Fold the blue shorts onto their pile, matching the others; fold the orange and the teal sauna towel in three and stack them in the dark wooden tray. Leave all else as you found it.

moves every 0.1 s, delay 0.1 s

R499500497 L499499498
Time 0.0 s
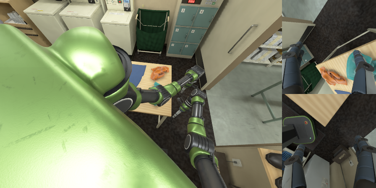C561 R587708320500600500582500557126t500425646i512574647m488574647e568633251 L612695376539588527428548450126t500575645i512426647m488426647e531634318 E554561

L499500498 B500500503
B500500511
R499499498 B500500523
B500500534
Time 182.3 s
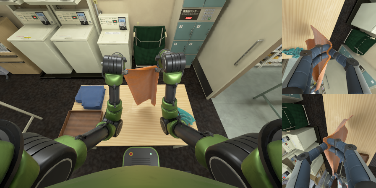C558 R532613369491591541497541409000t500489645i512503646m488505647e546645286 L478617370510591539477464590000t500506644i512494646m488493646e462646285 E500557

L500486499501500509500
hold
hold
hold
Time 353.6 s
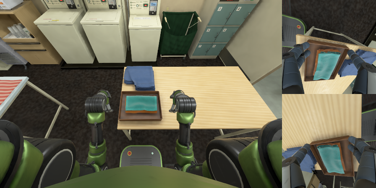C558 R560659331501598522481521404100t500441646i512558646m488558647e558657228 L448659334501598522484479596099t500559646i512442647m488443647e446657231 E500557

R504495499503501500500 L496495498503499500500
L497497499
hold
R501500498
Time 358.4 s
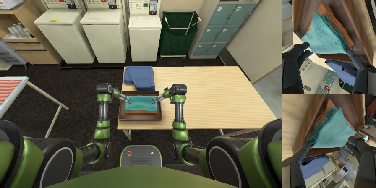C558 R536682351433574502441449438100t500441646i512558646m488558647e558657254 L474683354567575498445551566099t500559646i512442647m488443647e447657258 E500557

R493511496 L506511498
R493510497 L506510498
R493510498 L506510498
R492510498 L507509499
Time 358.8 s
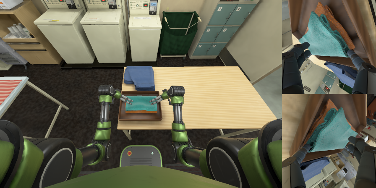C558 R534685351433574502441449438100t500441646i512558646m488558647e558657252 L476686354567575498445551566099t500559646i512442647m488443647e447657257 E500557

R492509498 L509507499
R491508499 L511504499
R491505499 L511502499
R491503500 L510501499
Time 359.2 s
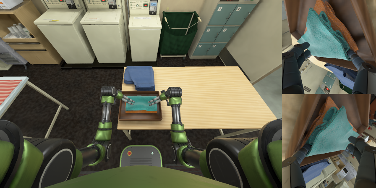C558 R531688350433575502441449438100t500441646i512558646m488558647e557657251 L479688354567575498445551566099t500559646i512442647m488443647e448657256 E500557

R493502500 L507500499
R494501501 L505500499
L503500499
hold
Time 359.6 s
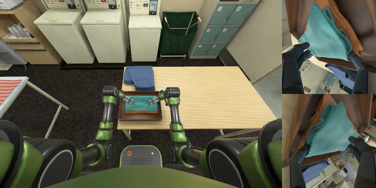C558 R528689351433574502441449438100t500441646i512558646m488558647e557657252 L482688354567575498445551566099t500559646i512442647m488443647e448657256 E500557

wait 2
L500500500
R500501501 L501500501
R499501503 L501501502
R499500504 L501501503
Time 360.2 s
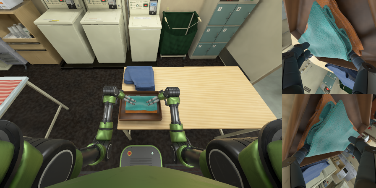C558 R528689351433574502441449438100t500441646i512558646m488558647e557657252 L482688354567575498445551566099t500559646i512442647m488443647e448657257 E500557

R499500505 L501501504
R499500506 L501500505
R499500507 L501500506
R500501507 L501500506
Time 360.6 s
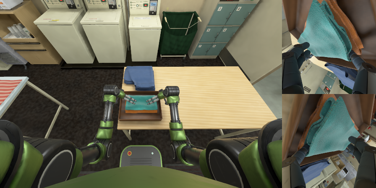C558 R528689353433574502441449438100t500441646i512558646m488558647e557657254 L483688356567575498445551566099t500559646i512442647m488443647e448657258 E500557

R500501507 L500501506
R500501507 L500500507
R500500507 L500500507
R500500508 L500500506
